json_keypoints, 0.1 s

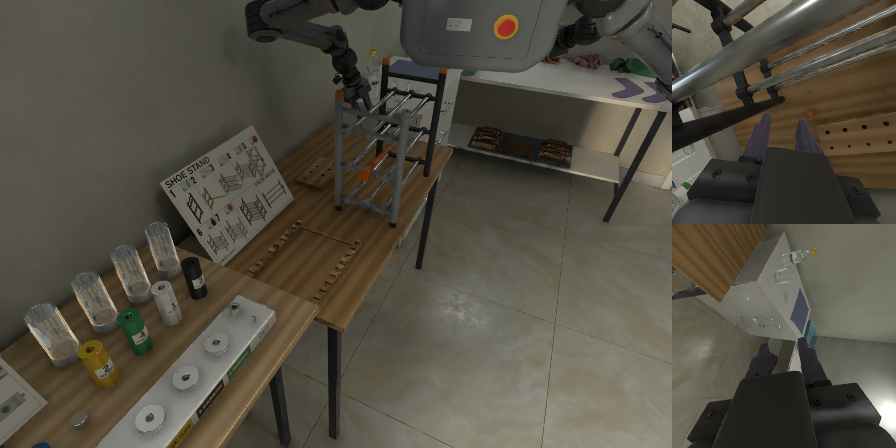R 520 -252 468, 67 55 -50, 37 34 87, 40. L 376 292 253, 15 -36 -92, -66 66 -36, 37. Base. Camera -1055 100 862, 77 16 -62, 21 -98 0
{"right": {"points": [439.6, -318.0, 528.0, 509.2, -262.6, 442.1, 531.3, -242.3, 494.0]}, "left": {"points": [357.7, 335.0, 363.6, 357.1, 311.0, 242.6, 394.6, 273.3, 263.4]}, "base": [0.0, 0.0, 0.000]}

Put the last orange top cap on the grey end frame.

{"right": {"points": [439.7, -318.3, 527.9, 509.3, -262.7, 442.1, 531.4, -242.5, 494.0]}, "left": {"points": [361.3, 330.6, 308.9, 360.6, 326.7, 185.6, 392.6, 281.8, 200.1]}, "base": [0.1, -0.1, 0.000]}
